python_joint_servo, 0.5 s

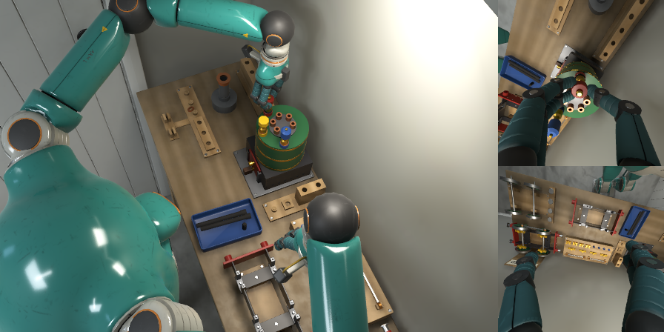R joints 126 98 -73 120 128 -109 -34, 295 -302 405, 1 -1 -100, 0 100 -1, 126, tips 0 -75 146, 12 74 147, -12 74 147. L joints 115 46 -91 74 -68 87 62, 545 117 254, -1 1 -100, 98 22 -1, 14, tips 0 16 145, 12 -15 146, -12 -16 147. Torso joints 472. Base. Camera 30 -445 1277, 31 38 -87, 80 -61 2
right.servo_j([2.197, 1.715, -1.277, 2.102, 2.242, -1.903, -0.589])
right.gripper.move(0.126)
right.move_thumb(0.000, -0.075, 0.146)
right.move_index(0.012, 0.074, 0.147)
right.move_middle(-0.012, 0.074, 0.147)
left.servo_j([2.010, 0.807, -1.593, 1.291, -1.191, 1.521, 1.084])
left.gripper.move(0.014)
left.move_thumb(0.000, 0.016, 0.145)
left.move_index(0.012, -0.015, 0.146)
left.move_middle(-0.012, -0.016, 0.147)
torso.move(0.472)
base.move(0.000, 0.000, 0.000)

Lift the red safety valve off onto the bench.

right.servo_j([2.193, 1.713, -1.280, 2.103, 2.241, -1.901, -0.590])
left.servo_j([2.097, 0.807, -1.742, 1.296, -1.089, 1.442, 2.240])
left.gripper.move(0.000)
left.move_thumb(0.000, -0.006, 0.134)
left.move_index(0.012, 0.003, 0.138)
left.move_middle(-0.012, 0.003, 0.139)
